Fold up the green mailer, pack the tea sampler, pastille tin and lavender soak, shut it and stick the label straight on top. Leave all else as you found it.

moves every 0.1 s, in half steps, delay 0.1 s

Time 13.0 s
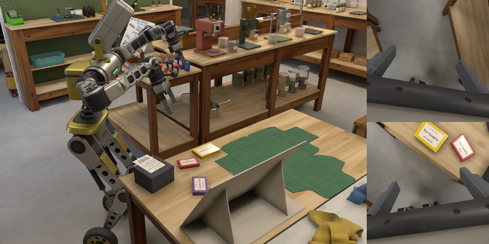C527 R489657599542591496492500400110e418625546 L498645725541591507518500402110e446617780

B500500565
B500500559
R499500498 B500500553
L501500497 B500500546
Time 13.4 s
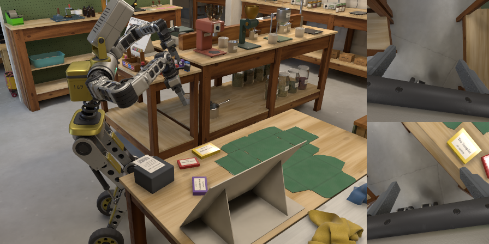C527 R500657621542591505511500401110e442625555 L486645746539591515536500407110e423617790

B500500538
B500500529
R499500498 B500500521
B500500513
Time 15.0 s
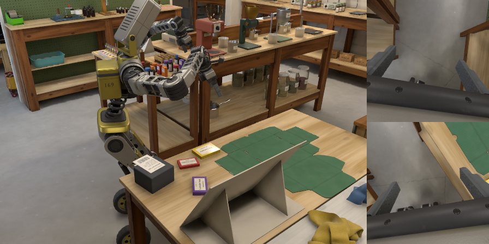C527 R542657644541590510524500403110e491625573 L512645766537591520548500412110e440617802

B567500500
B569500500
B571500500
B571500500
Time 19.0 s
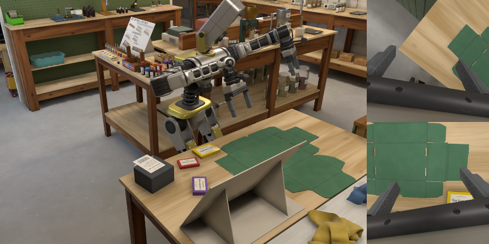C527 R559657582531590471432500426110e476625581 L644645674537591481453500412110e635616755

B500500447
B500500453
L501500502 B500500461
B500500468
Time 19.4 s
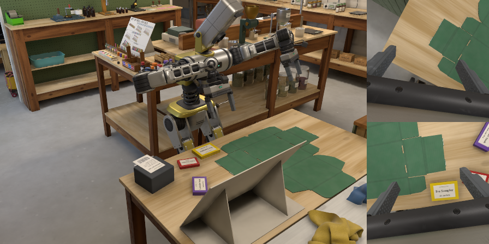C527 R539657577526590467422500438110e457625590 L638645655534591475440500420110e642616736

R503500501 B500500476
L501500502 B500500485
B500500493
hold
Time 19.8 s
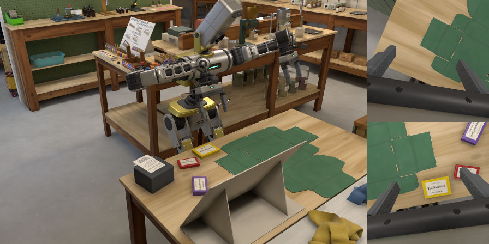C527 R531657576524590465418500443110e448625596 L635645648532591473435500424110e644617727

hold
R515512511500480506500 L479518491505520492460
R532526522502458512500 L458536479512544481460
R549540533505438519500 L437556468519564471460
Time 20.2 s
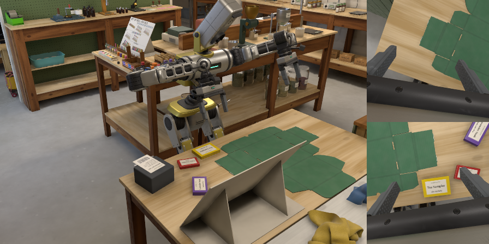C527 R534659578525591468424497435110e449625595 L632647647533590472427505431093e644617725

R560548540505424524500 L419568460523580466467
R564552544504416526500 L412572458525588463500e490496427
R562554545505416526500 L411572456523588464500e483496421
R561552543505416526500e585506481 L411572456523588464500
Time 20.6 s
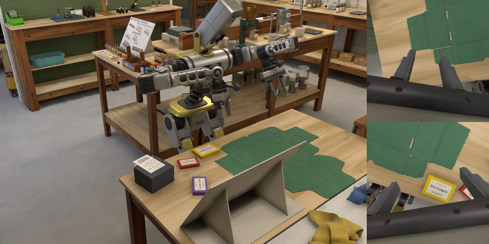C527 R546670587521597485473491404110e461626590 L615662638538586465407535487044e643617712

R561552543505416526500e593504486 L412574458522586462500
R561558543505416524500e600510492 L411576463521584460500
R559568544504422522500 L415578468514578458500
R553582538502442516500 L431582487496556456500
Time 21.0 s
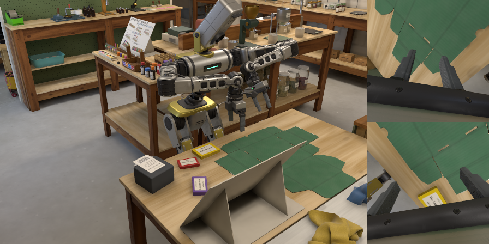C527 R560682596507600498536496407110e482628587 L595678629537581455434557549044e637618692

R546590532502462510500 L449580506478532459500
R532578522501482504500 L465562515471516468500
R520558514 L478540517473504480500
R509530507 L490520512484500491500
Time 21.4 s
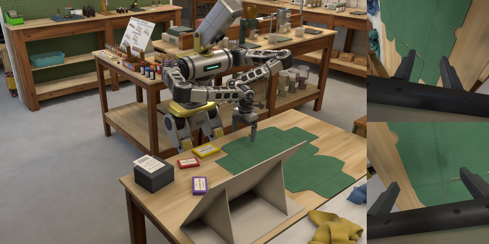C527 R568700603500600501558501419110e498636588 L585694630546562436465579551044e626627673

R503508501
R500500500
hold
R500504500 L501502497
R500528500 L504522494
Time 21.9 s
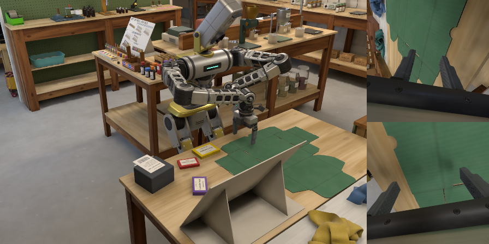C527 R569702603500600500558500418110e499638589 L584695631547558433466582547044e623631669

R502550499 L506540493
R501546497e507516502 L506538493e491520493
R499530498 L504524494
R498522501 L501512497
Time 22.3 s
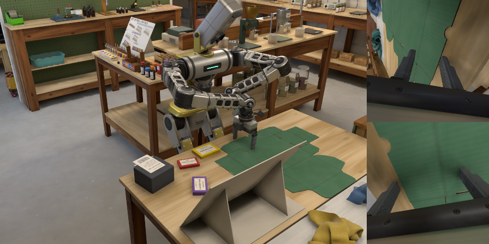C527 R569709603501600500558500418109e500641589 L585701630547557433466582547044e622634668

hold
hold
R498520501504500505491
hold
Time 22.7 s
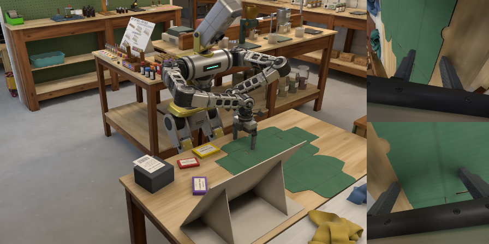C527 R569709603502600498558498418109e499641589 L585703630547557433466582547044e622635668

hold
hold
R495520504506500504493
R495516504512498508500
R493512505520500514490
